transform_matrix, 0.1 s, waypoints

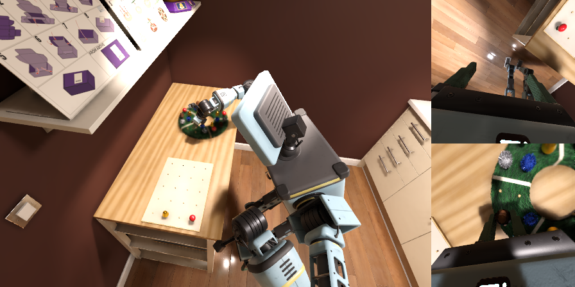R 430 -558 914, 31 -26 -91, -63 -78 0, 30. L 364 278 1104, 1 0 -100, 0 -100 0, 110. Base. Camera 499 458 1837, -14 -66 -73, -98 18 3
right matrix: 0.708 -0.632 0.315 0.430 -0.576 -0.775 -0.259 -0.558 0.408 0.002 -0.913 0.914; gripper: 0.030
left matrix: 1.000 0.001 0.007 0.364 0.001 -1.000 -0.001 0.278 0.007 0.001 -1.000 1.104; gripper: 0.110
base: 0.000 0.000 0.000

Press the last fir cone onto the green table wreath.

right matrix: 0.715 -0.621 0.323 0.430 -0.568 -0.784 -0.250 -0.558 0.408 -0.005 -0.913 0.910; gripper: 0.001
left matrix: 1.000 0.001 0.000 0.364 0.001 -1.000 -0.001 0.278 0.000 0.001 -1.000 1.104
